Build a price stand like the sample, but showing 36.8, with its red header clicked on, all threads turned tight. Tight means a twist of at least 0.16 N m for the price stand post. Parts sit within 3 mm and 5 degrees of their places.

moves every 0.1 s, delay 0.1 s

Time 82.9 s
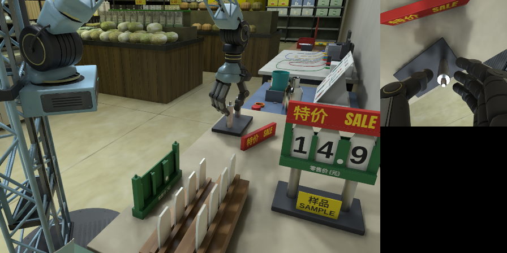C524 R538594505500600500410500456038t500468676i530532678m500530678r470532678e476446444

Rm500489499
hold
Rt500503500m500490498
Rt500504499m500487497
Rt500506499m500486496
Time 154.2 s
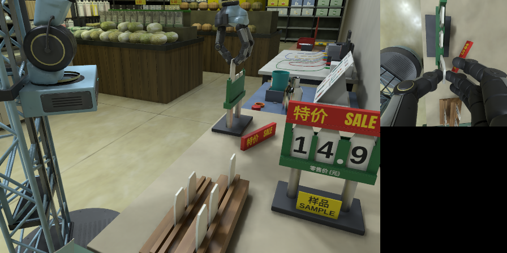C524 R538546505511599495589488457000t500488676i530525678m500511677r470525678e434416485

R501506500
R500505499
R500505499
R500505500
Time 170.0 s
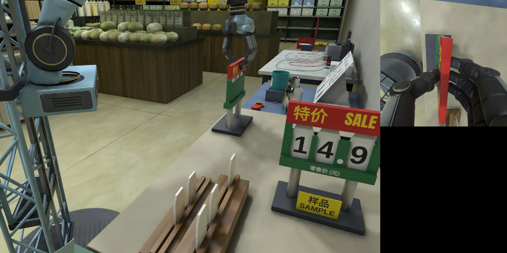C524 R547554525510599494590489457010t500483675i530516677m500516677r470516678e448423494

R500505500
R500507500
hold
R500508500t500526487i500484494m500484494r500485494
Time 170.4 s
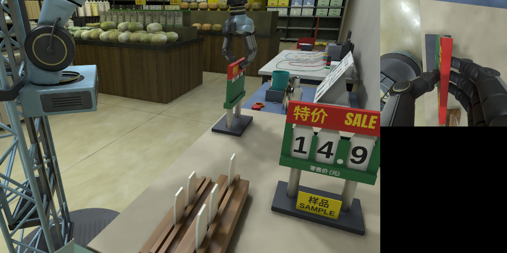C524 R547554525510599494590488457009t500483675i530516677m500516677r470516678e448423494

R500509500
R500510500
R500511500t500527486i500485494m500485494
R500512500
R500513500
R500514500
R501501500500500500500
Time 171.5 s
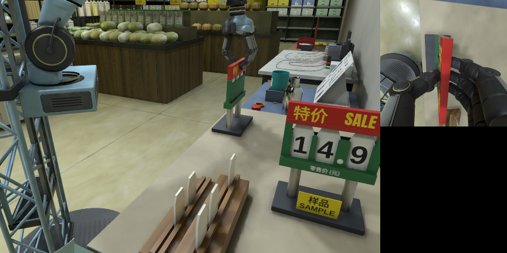C524 R547554524511599495590488457009t500484674i530516677m500517677r470517678e448423494

hold
R500501500500500501500t500523489i500487495m500487495r500487495
Rt500510496i500494498m500494498r500494498
R500500500t500499500i500500501m500500501r500500501
Ri500501500m500501500r500501500
R500498500
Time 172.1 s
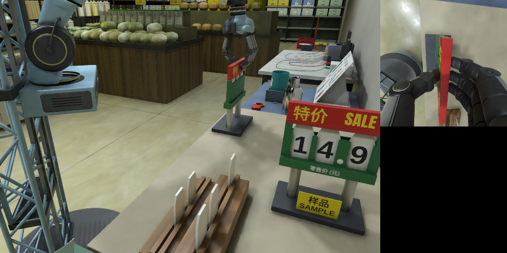C524 R547554524510599495590489457012t500482675i530517678m500517678r470517678e448423494

R500495500t500500499i500501499m500501499r500501499
R500489500t500499500i500502500m500502500r500502500
R500484500t500494500i500507500m500507500r500507500
R500478500t500488500i500510500m500509500r500509500
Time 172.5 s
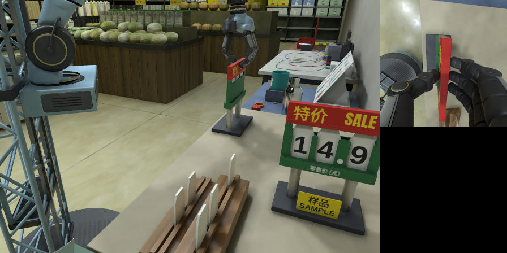C524 R547552524510599495590489457015t500480675i530519677m500519678r470519678e447423494

R500474500t500487500i500511500m500511500r500511500
R500469500t500488500i500510500m500510500r500510500
R500467500t500492501r500507500
R500467500
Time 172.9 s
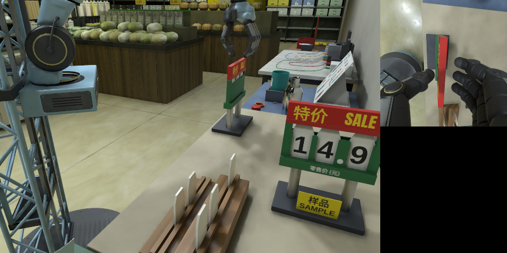C524 R547542525510599495590489457039t500468675i530531678m500530678r470531678e443420492

R500470500
R500477500
R500483500
R500491499
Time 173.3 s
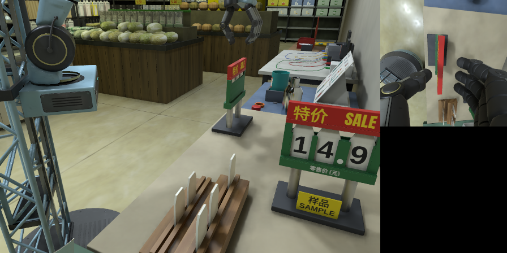C524 R547529525510599495590488458047t500464676i530534678m500534678r470534678e439418491

Rm500501500
hold
hold
hold
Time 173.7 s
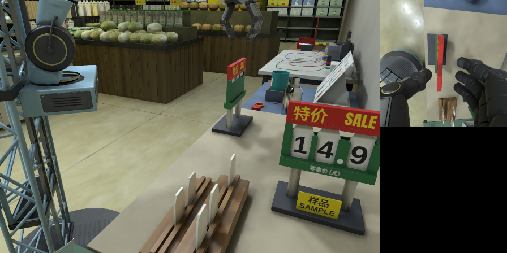C524 R547527524510599495590489458047t500464676i530534678m500534678r470534678e438418491

hold
hold
hold
hold
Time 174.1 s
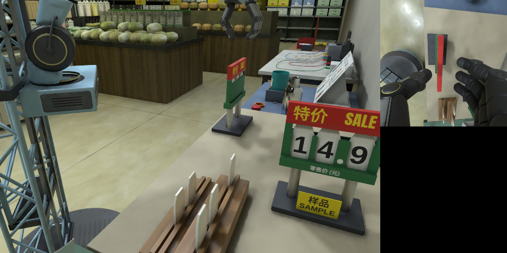C524 R547527524510599495590489457047t500464676i530534678m500535678r470534678e438418491

hold
hold
hold
hold
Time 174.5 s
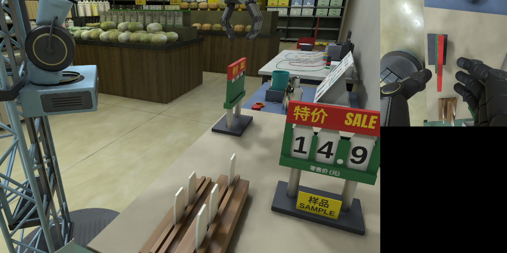C524 R547527524510599495590489457047t500464676i530534678m500535678r470534678e438418491

done
